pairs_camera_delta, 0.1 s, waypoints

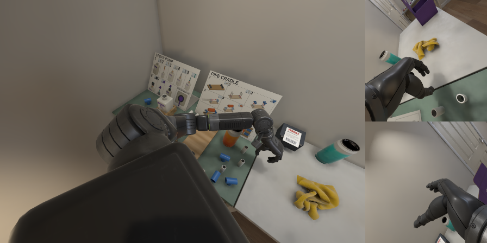R 525 73 62, 23 -76 61, 96 8 -26, 96, tips 15 -12 123, 21 106 124, 4 106 125, -13 107 122, -28 104 102. L 391 168 617, 1 62 78, -84 -42 35, 39, tips 15 -19 125, 24 -74 125, 6 -74 125, -10 -40 66, -22 -39 60. Base. Head 61 51. Camera 695, 0 -63 -78

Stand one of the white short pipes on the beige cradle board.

R: position x=+0 y=+0 z=+0 rotation rx=+0.0 ry=+0.0 rz=+0.1 | L: position x=-14 y=-5 z=-7 rotation rx=+1.5 ry=+4.5 rz=-3.0 grip=-1 thumb thumb_x=+0 thumb_y=+0 thumb_z=+0 index index_x=+0 index_y=+1 index_z=+0 middle middle_x=+0 middle_y=+1 middle_z=+0 little little_x=+0 little_y=+0 little_z=+0 | base forward=+0 left=+0 turn_left=+0.0 | head pan=-0.5 tilt=-0.2
